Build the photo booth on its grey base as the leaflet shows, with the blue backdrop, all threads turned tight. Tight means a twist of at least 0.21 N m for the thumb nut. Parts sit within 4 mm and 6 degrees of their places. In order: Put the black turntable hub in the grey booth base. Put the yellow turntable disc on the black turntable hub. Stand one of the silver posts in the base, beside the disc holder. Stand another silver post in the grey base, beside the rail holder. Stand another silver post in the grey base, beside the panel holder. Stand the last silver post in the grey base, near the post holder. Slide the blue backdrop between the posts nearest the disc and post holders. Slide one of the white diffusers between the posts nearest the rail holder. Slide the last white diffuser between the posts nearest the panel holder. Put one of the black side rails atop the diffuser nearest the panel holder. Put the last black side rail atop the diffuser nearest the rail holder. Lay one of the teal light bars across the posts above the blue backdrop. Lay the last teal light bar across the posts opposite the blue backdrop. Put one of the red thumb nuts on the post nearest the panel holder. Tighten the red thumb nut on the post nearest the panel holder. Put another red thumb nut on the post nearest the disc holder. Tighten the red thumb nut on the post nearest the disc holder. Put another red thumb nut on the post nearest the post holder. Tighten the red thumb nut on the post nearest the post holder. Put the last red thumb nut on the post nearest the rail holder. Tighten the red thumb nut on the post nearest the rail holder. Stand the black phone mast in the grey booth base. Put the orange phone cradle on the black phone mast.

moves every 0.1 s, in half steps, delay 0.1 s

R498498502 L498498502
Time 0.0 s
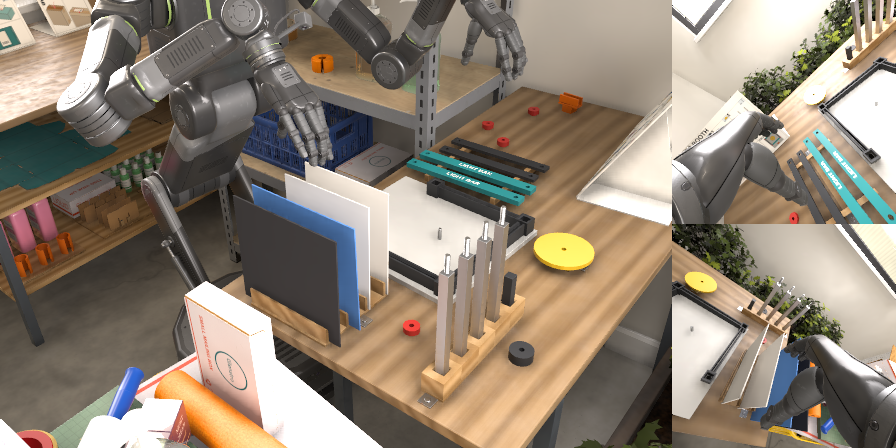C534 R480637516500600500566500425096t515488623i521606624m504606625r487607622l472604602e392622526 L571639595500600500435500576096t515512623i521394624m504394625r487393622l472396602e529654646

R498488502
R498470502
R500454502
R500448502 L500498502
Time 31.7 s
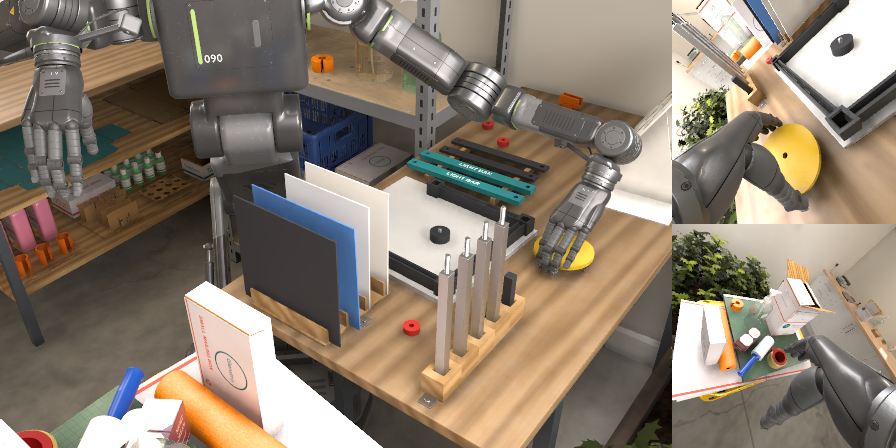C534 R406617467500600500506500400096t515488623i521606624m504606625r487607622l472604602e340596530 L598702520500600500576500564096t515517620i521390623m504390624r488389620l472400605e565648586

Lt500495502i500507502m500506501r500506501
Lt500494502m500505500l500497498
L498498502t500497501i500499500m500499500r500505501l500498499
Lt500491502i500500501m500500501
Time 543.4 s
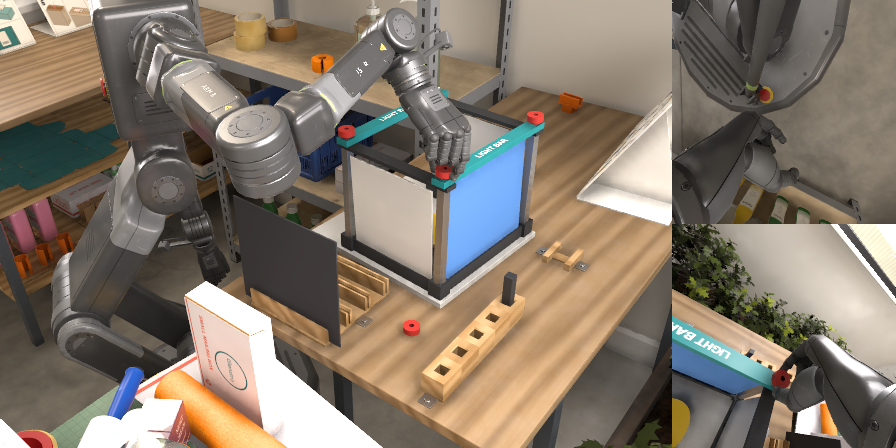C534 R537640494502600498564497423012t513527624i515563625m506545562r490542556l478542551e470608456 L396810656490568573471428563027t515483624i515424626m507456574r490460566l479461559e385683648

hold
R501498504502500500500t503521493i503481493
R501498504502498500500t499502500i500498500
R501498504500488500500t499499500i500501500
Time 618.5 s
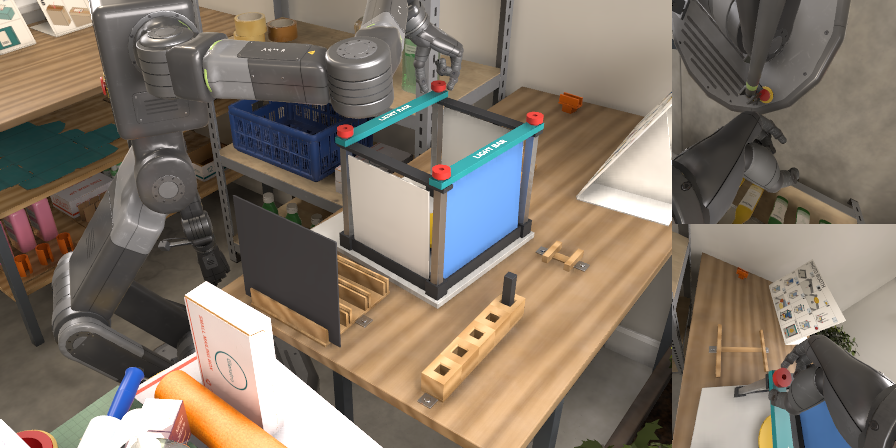C534 R544641579499600499595502533023t518520624i515572625m506544570r490541562l478539556e504601495 L396810656490568573471428563027t515483624i515424626m507456574r490460566l479461559e385683648

R504498497502394498500t494502500m500500502r500500502
R509500495502398498500t491502500r500500502l501500502
R504502499500528500500
Rt487498500r500499501
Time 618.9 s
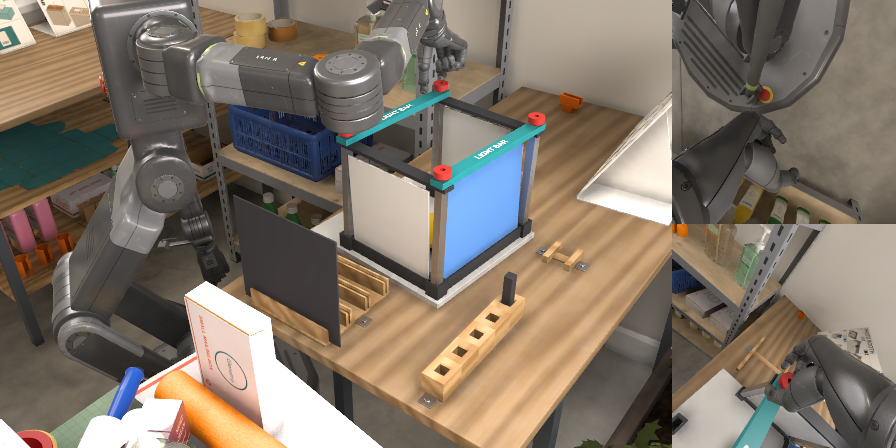C534 R543640580499600499549501587019t526524624i515572625m506544574r490541564l479539558e501604489 L395810656490568573471428563027t515483624i515424626m507456574r490460566l479461559e385683647

Rt485497500r500499501l500500501
Rt483498499
Rt484499499
Rt484499499
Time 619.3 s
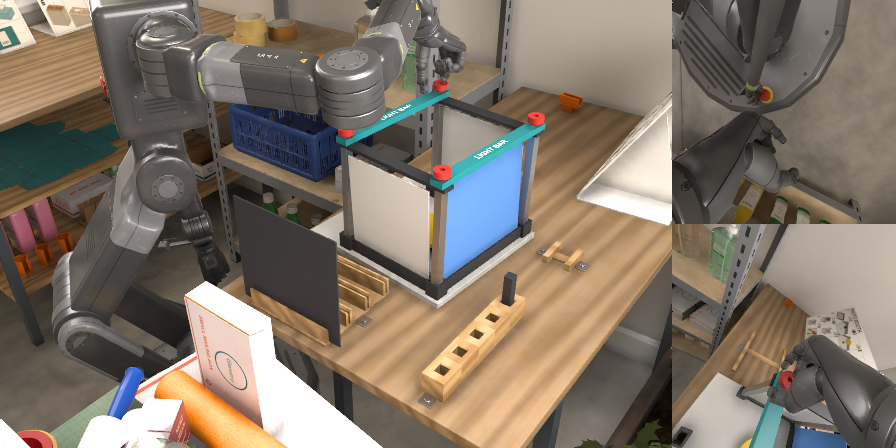C534 R543640580499600499572501569020t520523624i515572625m506544574r490540566l479539560e501602489 L396810656490568573471428563027t515483624i515424626m507456574r490460566l479461559e385683647

Rt484499499
hold
Rt485499499
hold
Rt485498498
hold
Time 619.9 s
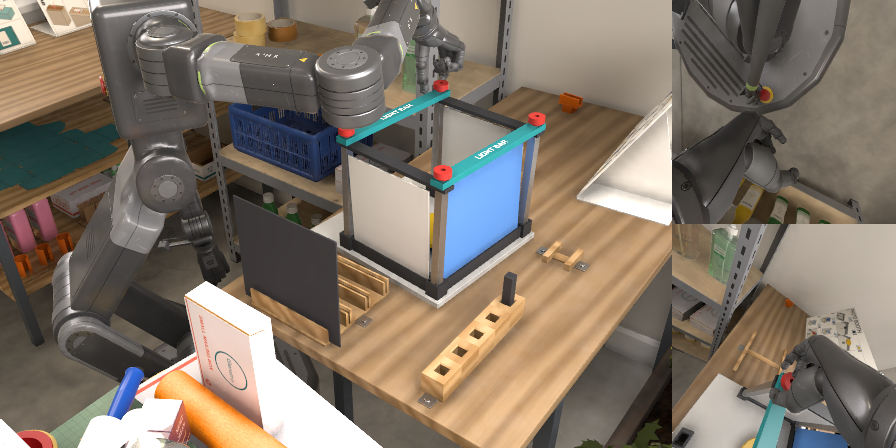C534 R542640581499600499572501569020t516522625i515572625m506544574r490540566l479539560e501602489 L395810656490568573471428563027t515483624i515424626m507456574r490460566l479461559e385683647

R504500499500500500500t485498498
Rt485498498
hold
hold
Rt489497499i500501500
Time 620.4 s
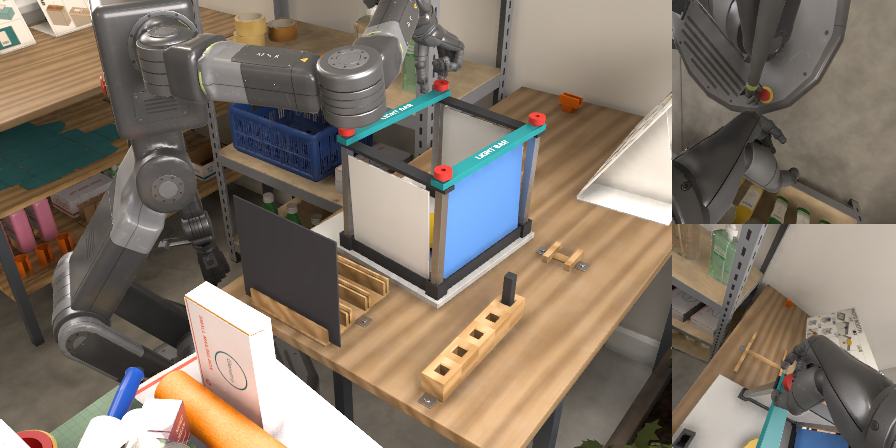C534 R542640581499600500572501569021t513522624i515572625m506544574r490540566l479539560e502602490 L396810656490568573471428563027t515483624i515424626m507456574r490460566l479461559e385683647

Rt489494499i500504500
Rt490493499
Rt490492499
Rt490492499
R508496489t491492499
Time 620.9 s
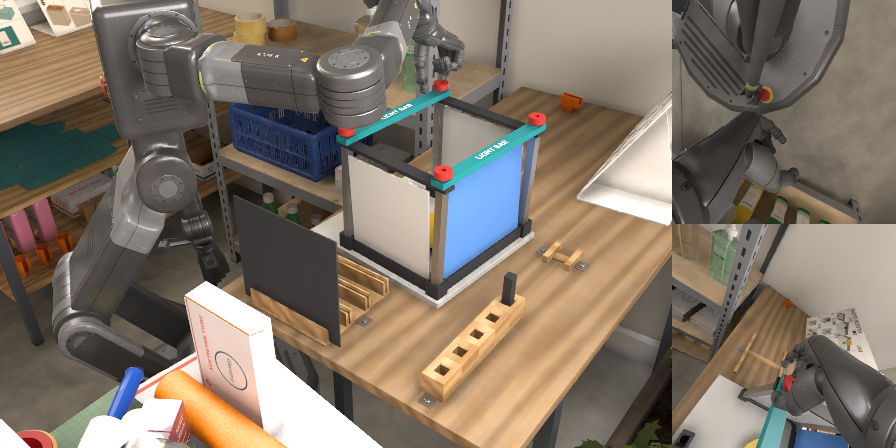C534 R542640581499600500572501569025t513520624i515576625m506544574r490540566l479539560e502602490 L396810656490568573471428563027t515483624i515424626m507456574r490460566l479461559e385683647

R510486487
R512476485t492492500
R510470489
R502478498t505502501
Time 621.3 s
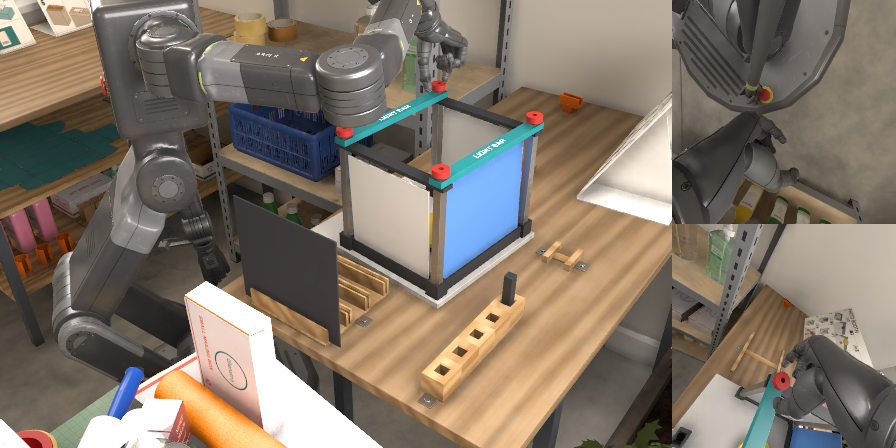C534 R544637579499600499573501569032t506512624i515576625m506544574r490540566l479539560e501601489 L396810656490568573471428563027t515483624i515424626m507456574r490460566l479461559e385683647

R499486504t509505501
R499494504
hold
Rt502502500
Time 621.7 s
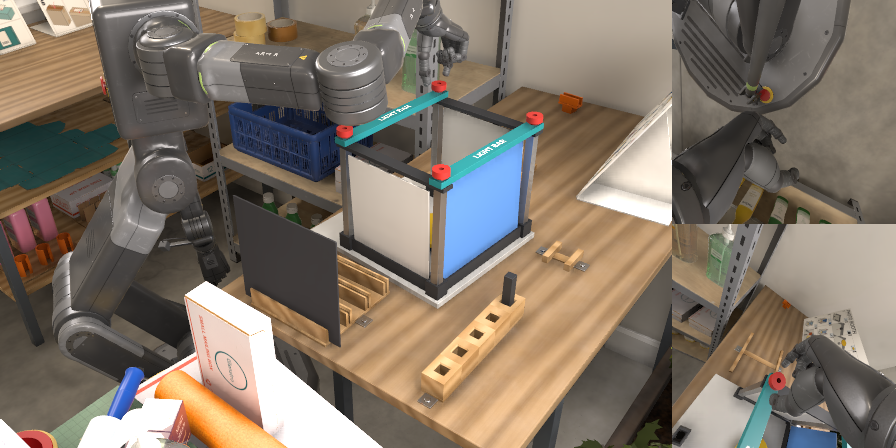C534 R544635579499600499572501569029t514516625i515576625m506544574r490540566l479539560e501600490 L396810656490568573471428563027t515483624i515424626m507456574r490460566l479461559e385683647

hold
R504498499500500498500
R510496499
R510498497500500498500
R506504501
R502510500
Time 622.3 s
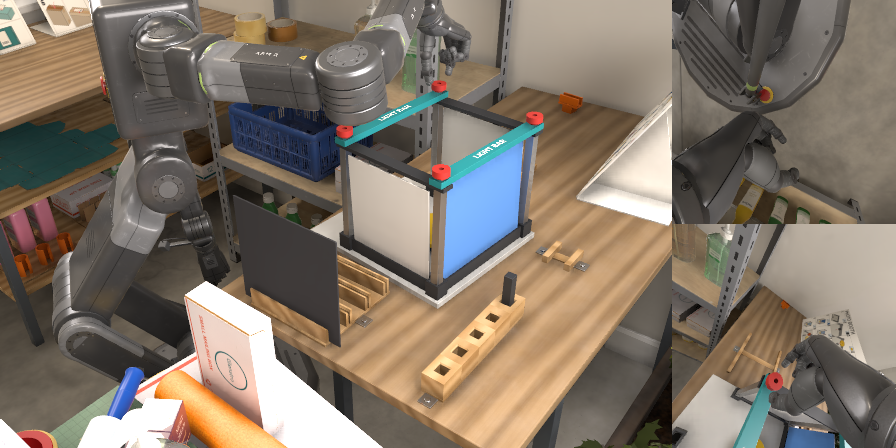C534 R545634579500600499572500569027t515517625i515576625m506544574r490540566l479539560e501600490 L396810656490568573471428563027t515483624i515424626m507456574r490460566l479461559e385683647

R500512502
R500512500
R500512500
R502512500
